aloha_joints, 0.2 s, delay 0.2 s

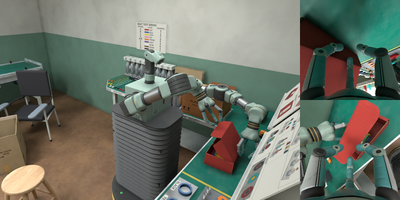R joints 125 5 -102 118 -133 100 85, 470 42 210, 67 -1 -75, -75 0 -67, 38, tips 0 -27 146, 23 13 146, -23 13 146. L joints 94 13 -98 49 -90 89 0, 649 42 64, 0 -38 -93, 99 -11 4, 39, tips 0 28 146, 24 -14 146, -24 -14 146. Torso joints 211. Base. Camera 756 -1010 801, -53 74 -41, 81 59 1
[1.637, 0.224, -1.708, 0.856, -1.575, 1.550, -0.003, 0.28, 0.000, 0.028, 0.146, 0.024, -0.014, 0.146, -0.024, -0.014, 0.146, 2.177, 0.087, -1.780, 2.066, -2.321, 1.737, 1.477, 0.26, 0.000, -0.027, 0.146, 0.023, 0.013, 0.146, -0.023, 0.013, 0.146, 0.211, 0.000, 0.000, 0.000]

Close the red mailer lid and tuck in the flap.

[1.639, 0.242, -1.705, 0.894, -1.580, 1.535, 0.041, 0.28, 0.000, 0.028, 0.146, 0.024, -0.014, 0.146, -0.024, -0.014, 0.147, 2.133, 0.104, -1.827, 2.004, -2.372, 1.678, 1.430, 0.26, 0.000, -0.027, 0.147, 0.023, 0.013, 0.146, -0.023, 0.013, 0.146, 0.211, 0.000, 0.000, 0.000]
